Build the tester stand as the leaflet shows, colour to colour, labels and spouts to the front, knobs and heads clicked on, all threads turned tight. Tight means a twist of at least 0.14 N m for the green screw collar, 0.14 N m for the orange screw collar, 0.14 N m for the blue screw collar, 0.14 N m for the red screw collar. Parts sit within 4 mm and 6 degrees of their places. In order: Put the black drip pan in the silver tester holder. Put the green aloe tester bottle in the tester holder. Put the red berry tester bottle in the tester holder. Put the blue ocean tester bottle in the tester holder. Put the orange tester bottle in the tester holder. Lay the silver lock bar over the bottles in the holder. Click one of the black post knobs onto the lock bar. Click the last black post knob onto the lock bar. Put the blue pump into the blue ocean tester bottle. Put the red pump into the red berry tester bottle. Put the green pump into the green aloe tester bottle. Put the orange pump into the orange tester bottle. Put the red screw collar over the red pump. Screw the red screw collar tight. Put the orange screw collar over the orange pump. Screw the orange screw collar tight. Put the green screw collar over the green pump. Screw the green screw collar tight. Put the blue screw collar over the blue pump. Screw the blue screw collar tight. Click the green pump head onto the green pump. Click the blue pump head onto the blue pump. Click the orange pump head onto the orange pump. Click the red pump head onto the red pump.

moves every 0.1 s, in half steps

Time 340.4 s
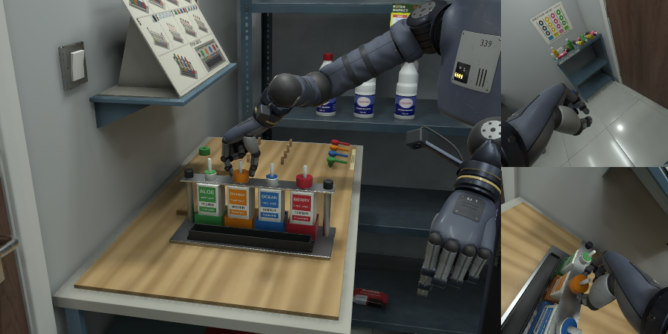C521 R495609542501600500407500536019t508521624i516565625m507545563r490541557l478541551e546575608 L561598406475597497544514589000t515463624i517443626m506456574r490460566l479461560e658537400

R501500498500520500500t514524494i503480493r499502499
R503498499500512500500
hold
hold
hold
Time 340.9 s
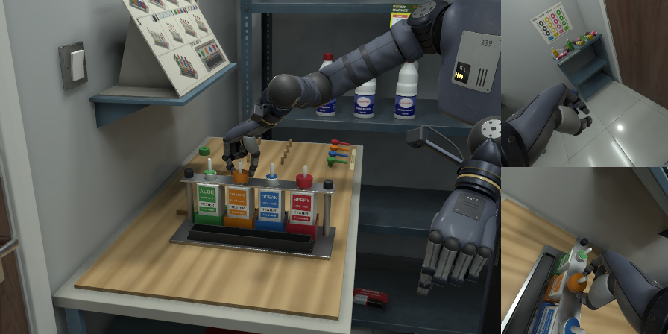C521 R496609543501600501410500544017t511523624i516564625m507545563r489543556l478542551e546576606 L561598406475597497544514589000t515463624i517443626m506456574r490460566l479461560e658537401

Rt510519496i502484495
R497496493t504508499i500493498
Rt500499500i500501500
R496490495t500498500i500502500
R498466496t501497500i501503500
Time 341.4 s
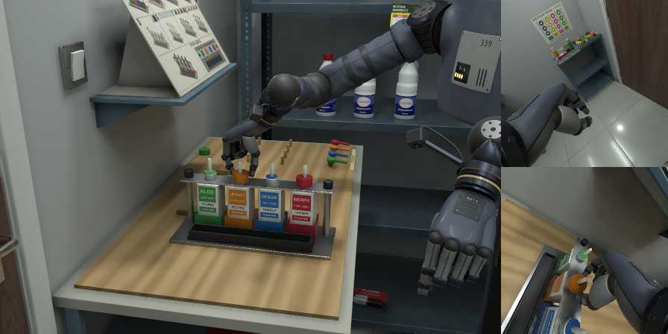C521 R496608543501600501411501545020t509520624i515566625m507545563r489543556l478542551e545575605 L561598406475597497544514589000t515463624i517443626m506456574r490460566l479461560e658537401

R499442502499502502500t502497500i501504500
R498454532497506501500t502491500i500512500m500499504r500498503l501498502
R493482568496512502500t503488500i499517500m500498507r501497504l501498503
R492510591495514504500t503491500m500499509r500498506l501498506e524498576
R492526598493512503500i499508500r500499503
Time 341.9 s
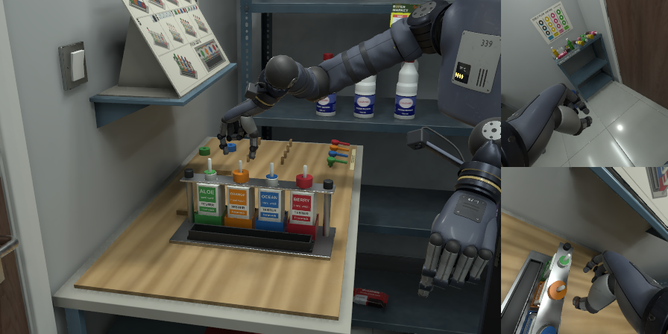C521 R494601554499600498414500551038t513509624i515582625m507543569r490540560l479540554e547573615 L561598406475597497544514589000t515463624i517443626m506456574r490460566l479461560e658537400

R489534599493512503500m500501505r500500502l500499503
R491536597495512504500r500500502l500500502
R492536595495512504500t501500500l500500502
R492536595495514504500r500500502
R489536596495514504500r500500502e540480565
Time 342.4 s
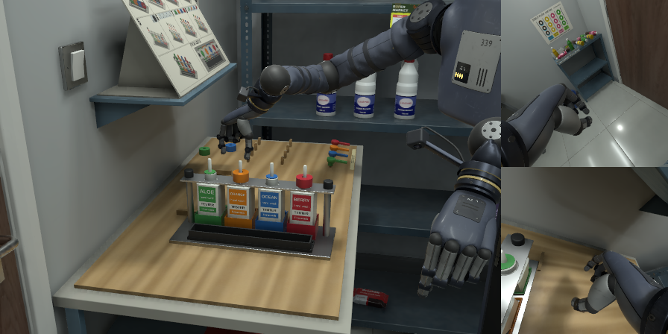C521 R491610581495600492421501561041t515508624i515585625m507544574r490540564l478539559e559572636 L561598406475597497544514589000t515463624i517443626m506456574r490460566l479461560e658537401

R488536598497512505500r500500502
R485536598497512505500r500500502
R483534597495514504500
R483532597495514504500
R481532598497514505500
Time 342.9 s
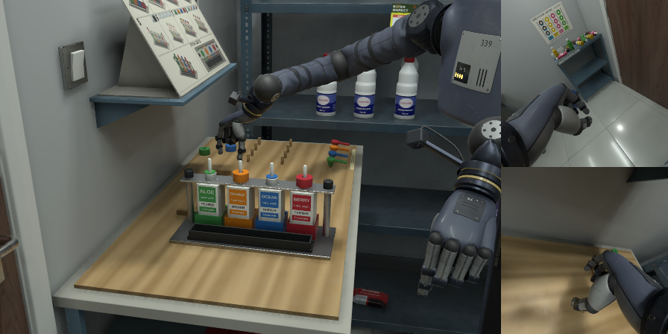C521 R487620608490599489429501571041t515508624i515585625m507544574r490540566l478539559e569566650 L561598406475597497544514589000t515463624i517443626m506456574r490460566l479461560e658537401

R477530595496516507500
R474528596496518507500
R473524598496516507500e512484515
R473520598496516507500e508484513
R474518596496518507500e504488508
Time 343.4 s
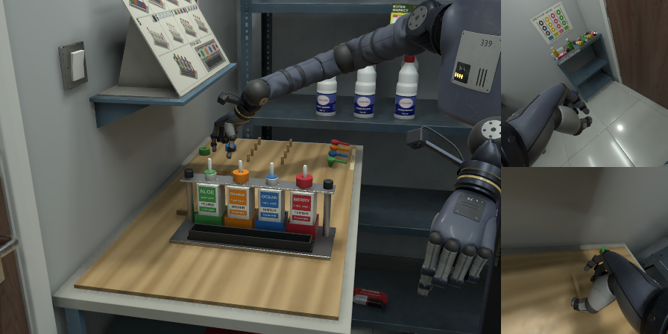C521 R479627635483598486441501581041t515508624i515585625m507544574r490540566l478539559e574562656 L561598406475597497544514589000t515463624i517443626m506456574r490460566l479461560e658537401

R475516599494518508500e504496505
R477514600496518509500
R478512598497518508500
R478510598497520508500
R478508598496520509500
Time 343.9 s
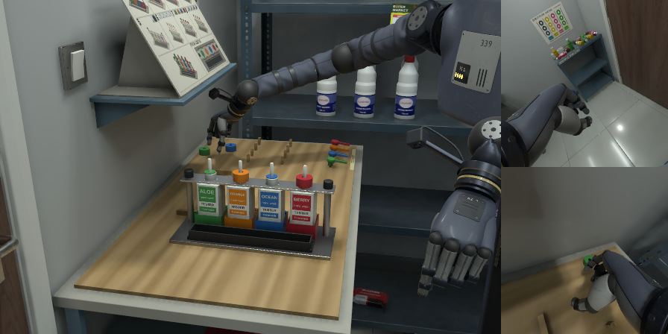C521 R472631662473595486456501590041t515508624i515585625m507544574r490540566l478539559e574563655 L561598406475597497544514589000t515463624i517443626m506456574r490460566l479461560e658537401

R477510595498518511500
R477512588499518509500
R481518564498516506500
R484520538499510504500
R490514515501506503500
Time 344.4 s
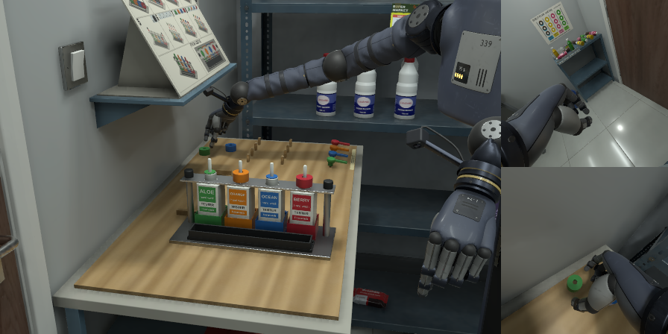C521 R467635682465593488469501595041t515508624i515585625m507544574r490540566l478539559e567568648 L561598406475597497544514589000t515463624i517443626m506456574r490460566l479461560e658537401

hold
hold
hold
hold
hold
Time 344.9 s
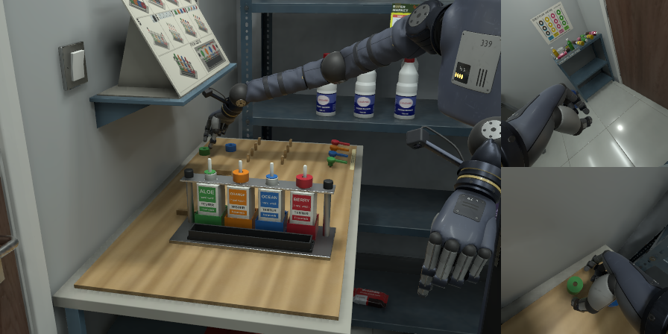C521 R466636683464593489470500595041t515508624i515585625m507544574r490540566l478539559e566568647 L561598406475597497544514589000t515463624i517443626m506456574r490460566l479461560e658537401

R495514497t500506500i500494500
R490526493502498501500
R490528493
R491522496t500504500i500495500
R494514498i500495500
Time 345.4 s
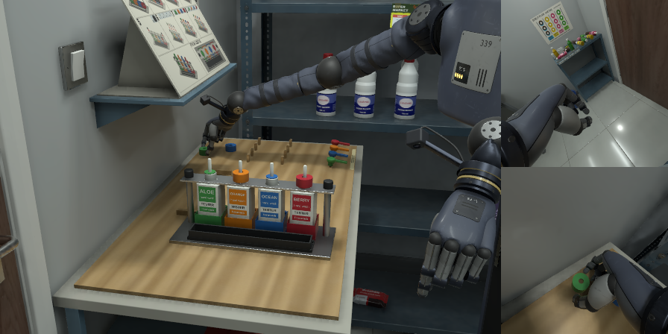C521 R464642682464593489469500595031t515515624i515578625m507544574r490540566l478539559e562571641 L561598406475597497544514589000t515463624i517443626m506456574r490460566l479461560e658537401

R498506499t500503500i500495500
Rt500503500i500495500
R500500500t500504500i500496500
Ri500496500
Rt500504500i500496500
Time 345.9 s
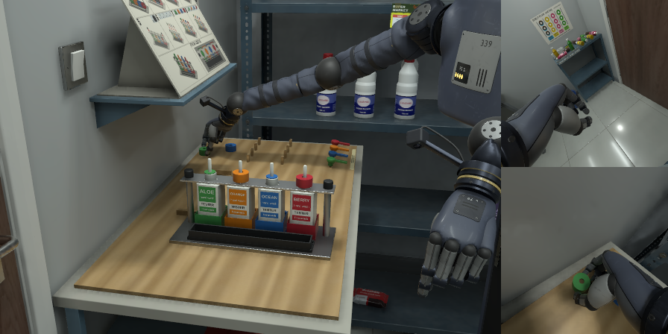C521 R464642682464593489469500595023t515519624i515571625m507544574r490540566l478539559e561571640 L561598406475597497544514589000t515463624i517443626m506456574r490460566l479461560e658537401

Rt500503500i500496500
Rt500504500i500496500
Rt500503500
Rt500508499i501492498m500500498r500500498l501500499
Rt501513497i502487496m500500497r500500497l501500497
Rt501514497i502487496m500500497
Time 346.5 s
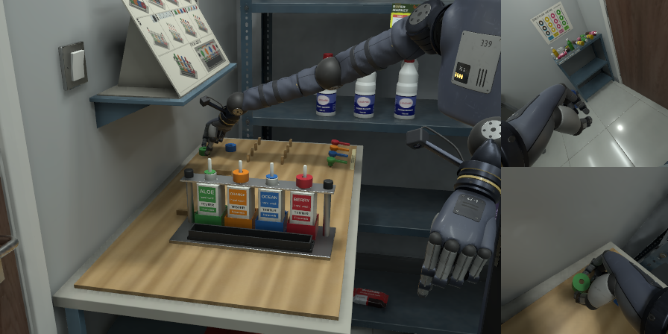C521 R464642682464593489469500595020t515521624i515568625m507544572r490540564l479539557e561571640 L561598406475597497544514589000t515463624i517443626m506456574r490460566l479461560e658537401

R501496498t501515497i502486497m500500497r500500497
R508482481500496500500m500500497r500500497l501500498
R517470461500490500500m500500497l501501498
R526470436500484500500m500500497r500500497l500501498e555472561
R534476412498478499500m500500497l500500498
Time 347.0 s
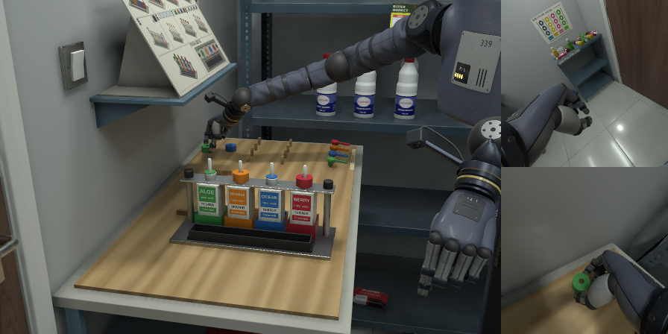C521 R468636671465593486461499592020t515521624i515568625m507544567r490540560l479540554e570568650 L561598406475597497544514589000t515463624i517443626m506456574r490460566l479461560e658537400

R539484401498476499500m500500497r500501497l500500498
R538486400498474499500
R538488400498474499500m500500497r500501498l500501498
R539486401498474499500
R537484402498476499500m500501498r500501499
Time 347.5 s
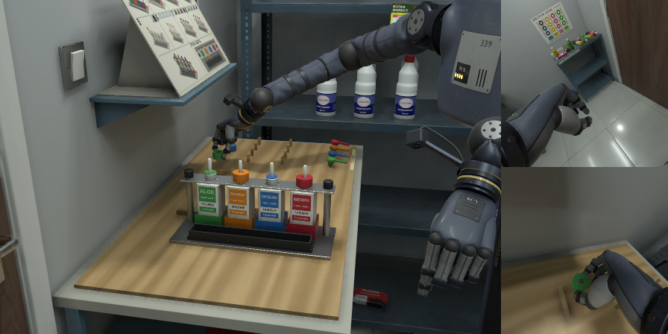C521 R479632643470593479441499581020t515521624i515568625m507544563r490541557l479541551e579561659 L561598406475597497544514589000t515463624i517443626m506456574r490460566l479461560e658537401

R534478402497476501500
R533472404498476499500r499501499l500501499
R532464406498476499500
R527454410498476499500e497478505
R523444415498478499500
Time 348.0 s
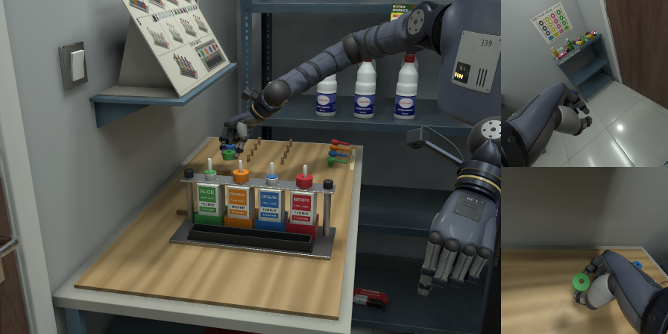C521 R487622617475593472425500566020t515521624i515568625m507545563r490542556l478542551e581556661 L561598406475597497544514589000t515463624i517443626m506456574r490460566l479461560e658537400

R516436419500482500500
R508432423500482500500
R499434418498482499500
R492442411498484499500
R488454406500484500500
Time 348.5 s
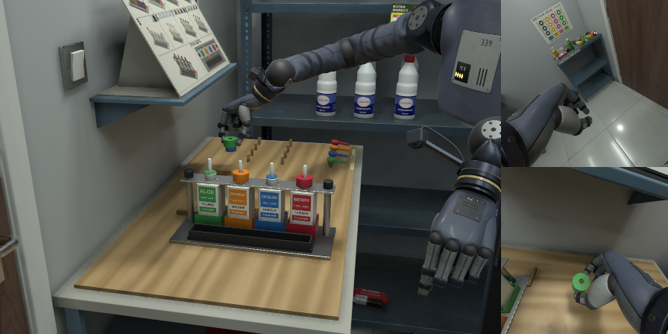C521 R488605594480593468415500553020t515521624i515568625m507545563r490542556l478542551e575559657 L561598406475597497544514589000t515463624i517443626m506456574r490460566l479461560e658537401

R483462402500482500500
R480468400500484500500e445538442
R478472399500484500500
R478476399500484500500
R477480401498484499500
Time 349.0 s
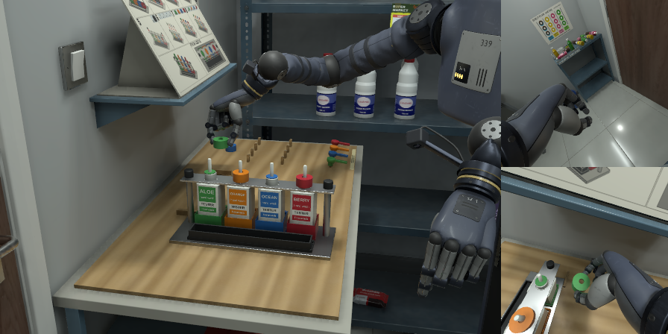C521 R483597566486593465408500539020t515521624i515568625m507545563r490542556l478542551e560570640 L561598406475597497544514589000t515463624i517443626m506456574r490460566l479461560e658537400

R476480402499482502500t502515497r500501499
R478482406499482502500
R482488426499482502500
R489496452500484500500
R496498478
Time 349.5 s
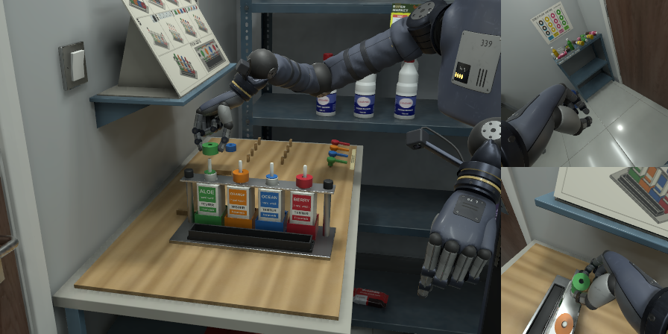C521 R478594546491593464403500524020t516522624i515569625m507545563r490543556l478542550e550572624 L561598406475597497544514589000t515463624i517443626m506456574r490460566l479461560e658537400

R499500494
hold
hold
hold
R499500502
R497502505501500503500
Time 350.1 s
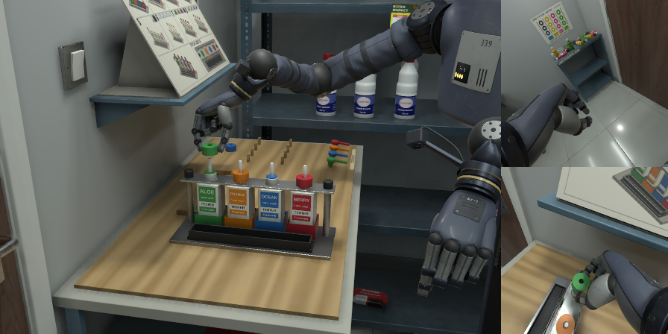C521 R478594546491593463403500524020t516522624i515569625m507545563r490543556l478542550e550572623 L561598406475597497544514589000t515463624i517443626m506456574r490460566l479461560e658537400

R498510503e501496506
R500520500500500500500
R500522500
R500520500
R500520500
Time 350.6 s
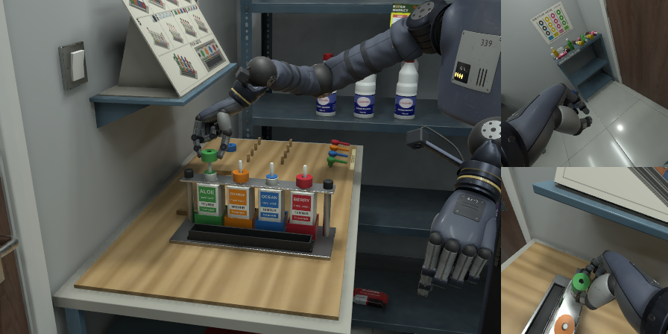C521 R478599546491593464403499524020t516522624i515569625m507545563r490543556l478542550e551573624 L561598406475597497544514589000t515463624i517443626m506456574r490460566l479461560e658537400

R500520500
R500518500
R502516501
R503520499
R502522501
